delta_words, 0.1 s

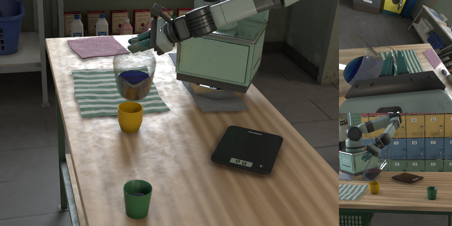R -72 586 1507, -83 47 29, 0 -53 85, 13. Camera 829, 3 47 88, 100 -6 0

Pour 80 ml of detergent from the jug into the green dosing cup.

R right 21 down 12 away 42 tipaway 1 cw 9 close 13
